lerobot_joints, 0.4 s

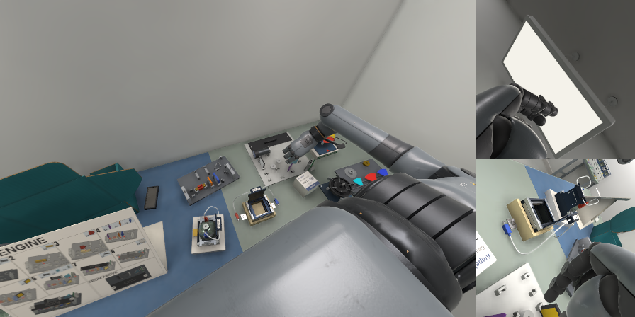R joints -19 63 8 97 110 -75 -118, 390 -452 966, 36 10 -93, -14 99 5, 8, tips 16 29 124, 25 64 125, 6 44 74, -13 40 66. L joints 26 32 40 135 -140 19 -77, 368 298 1714, 26 -60 76, -39 -78 -49, 96, tips 17 13 122, 29 -106 123, 6 -107 125, -18 -107 121. Torso joints 831. Base. Head -30 54. Camera 113 -37 1576, 51 -29 -81, -50 -87 0
{"right_j1.pos": -19.1, "right_j2.pos": 63.5, "right_j3.pos": 8.1, "right_j4.pos": 96.6, "right_j5.pos": 109.5, "right_j6.pos": -75.1, "right_j7.pos": -118.0, "right_grip.pos": 9, "right_thumb_x.pos": 16.4, "right_thumb_y.pos": 28.7, "right_thumb_z.pos": 123.7, "right_index_x.pos": 25.0, "right_index_y.pos": 63.6, "right_index_z.pos": 125.1, "right_middle_x.pos": 5.6, "right_middle_y.pos": 43.7, "right_middle_z.pos": 74.4, "right_ring_x.pos": -13.1, "right_ring_y.pos": 40.0, "right_ring_z.pos": 66.4, "left_j1.pos": 26.1, "left_j2.pos": 32.1, "left_j3.pos": 40.4, "left_j4.pos": 134.7, "left_j5.pos": -140.5, "left_j6.pos": 18.7, "left_j7.pos": -76.6, "left_grip.pos": 100, "left_thumb_x.pos": 16.9, "left_thumb_y.pos": 12.6, "left_thumb_z.pos": 122.0, "left_index_x.pos": 29.1, "left_index_y.pos": -106.0, "left_index_z.pos": 123.5, "left_middle_x.pos": 5.6, "left_middle_y.pos": -106.9, "left_middle_z.pos": 124.6, "left_ring_x.pos": -18.0, "left_ring_y.pos": -107.0, "left_ring_z.pos": 121.0, "t1.pos": 830.9, "forward.pos": 0.0, "left.pos": 0.0, "turn_left.pos": 0.0, "pan.pos": -30.0, "tilt.pos": 54.1}

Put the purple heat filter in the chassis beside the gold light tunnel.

{"right_j1.pos": -13.5, "right_j2.pos": 62.4, "right_j3.pos": 4.4, "right_j4.pos": 87.4, "right_j5.pos": 109.5, "right_j6.pos": -81.2, "right_j7.pos": -123.8, "right_grip.pos": 9, "right_thumb_x.pos": 16.3, "right_thumb_y.pos": 28.9, "right_thumb_z.pos": 123.7, "right_index_x.pos": 25.3, "right_index_y.pos": 64.2, "right_index_z.pos": 125.1, "right_middle_x.pos": 5.6, "right_middle_y.pos": 44.0, "right_middle_z.pos": 74.1, "right_ring_x.pos": -13.2, "right_ring_y.pos": 39.9, "right_ring_z.pos": 66.1, "left_j1.pos": 26.1, "left_j2.pos": 32.1, "left_j3.pos": 40.4, "left_j4.pos": 134.7, "left_j5.pos": -140.5, "left_j6.pos": 18.7, "left_j7.pos": -76.6, "left_grip.pos": 100, "left_thumb_x.pos": 16.8, "left_thumb_y.pos": 12.6, "left_thumb_z.pos": 122.0, "left_index_x.pos": 29.1, "left_index_y.pos": -105.9, "left_index_z.pos": 123.5, "left_middle_x.pos": 5.6, "left_middle_y.pos": -106.9, "left_middle_z.pos": 124.6, "left_ring_x.pos": -18.0, "left_ring_y.pos": -107.0, "left_ring_z.pos": 121.0, "t1.pos": 830.9, "forward.pos": 0.0, "left.pos": 0.0, "turn_left.pos": 0.0, "pan.pos": -30.0, "tilt.pos": 54.1}
